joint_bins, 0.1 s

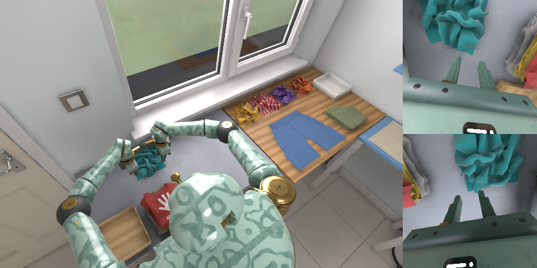R joints 90 16 -95 68 -119 89 116, 578 -76 101, 2 9 -100, 100 -1 2, 36. L joints 91 14 -98 66 -118 87 117, 580 66 96, 3 -8 -100, -100 0 -3, 36. Torso joints 296. Base. Camera 7 117 1049, 49 -37 -79, -56 -83 5

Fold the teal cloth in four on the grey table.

130 130 130 133 126 131 129 83 131 131 129 134 127 130 131 83 123 128 128 128
